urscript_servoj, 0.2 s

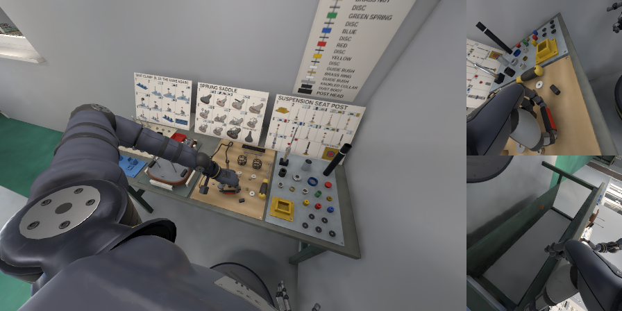R joints -50 12 -5 100 125 -31 135, 229 -164 702, 95 -2 -30, -5 98 -22, 96, tips 15 -12 123, 21 106 124, 4 106 125, -13 107 122, -28 104 102. L joints 79 67 -124 113 67 -15 -3, 403 234 809, 0 0 -100, -54 84 0, 28, tips 15 -17 124, 16 -75 125, 6 -44 68, -10 -40 60, -21 -39 54. Torso joints 739. Head 32 49. Camera 117 41 1448, 56 35 -75, 52 -85 0
servoj([-0.8725, 0.2079, -0.0881, 1.7380, 2.1850, -0.5438, 2.3507]) # right
rq_move(0) # right
set_thumb([0.015, -0.012, 0.123]) # right
set_index([0.021, 0.106, 0.124]) # right
set_middle([0.004, 0.106, 0.125]) # right
set_ring([-0.013, 0.107, 0.122]) # right
set_little([-0.028, 0.104, 0.102]) # right
servoj([1.3712, 1.1620, -2.1573, 1.9671, 1.1745, -0.2675, -0.0564]) # left
rq_move(181) # left
set_thumb([0.015, -0.017, 0.124]) # left
set_index([0.016, -0.075, 0.125]) # left
set_middle([0.006, -0.044, 0.068]) # left
set_ring([-0.010, -0.040, 0.060]) # left
set_little([-0.021, -0.039, 0.054]) # left
set_torso([0.739])
set_head([0.5509, 0.8494])

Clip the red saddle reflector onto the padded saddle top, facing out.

servoj([1.3837, 1.1693, -2.1587, 1.9776, 1.1857, -0.2769, -0.0641]) # left
rq_move(220) # left
set_thumb([0.017, -0.045, 0.117]) # left
set_index([0.019, -0.049, 0.117]) # left
set_middle([0.006, -0.044, 0.065]) # left
set_ring([-0.010, -0.041, 0.058]) # left
set_little([-0.021, -0.040, 0.053]) # left
